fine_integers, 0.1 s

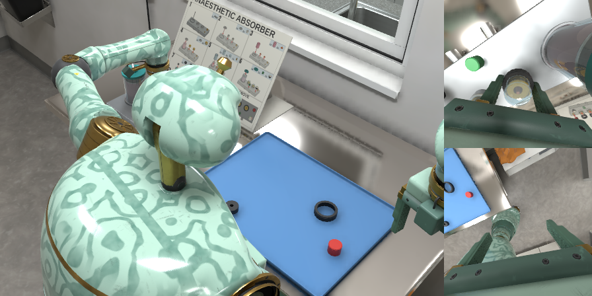R 331 -279 361, 0 0 -100, -5 -100 0, 110. L 381 637 62, 0 0 -100, 57 82 0, 57. Base. Camera -208 -497 993, 44 61 -66, 81 -58 0
33070,-27938,36131,31385,-740,0,11000,38148,63682,6204,-9347,-29976,21,5661,0,0,0

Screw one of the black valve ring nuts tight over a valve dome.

33103,-27935,36124,31384,-740,-3,11000,38176,63690,6161,-15213,-27463,19,4547,2,-1,0
